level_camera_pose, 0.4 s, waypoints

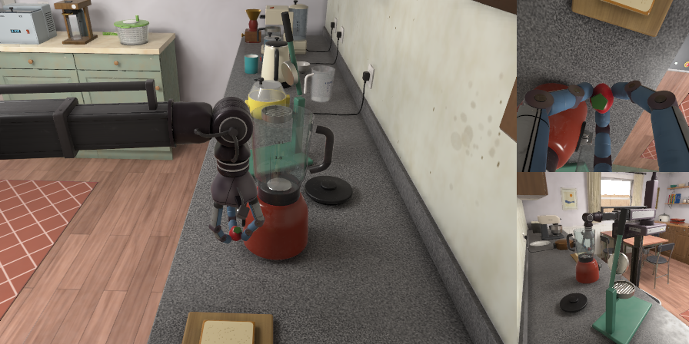R -43 525 639, 0 100 0, -96 0 29, 24, tips 0 -21 146, 17 10 146, -17 10 146. Camera 692, 0 51 86, 100 -1 0
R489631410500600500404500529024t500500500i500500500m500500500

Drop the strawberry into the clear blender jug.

R490606410508600497405509529011t500504498i494497498m506497498
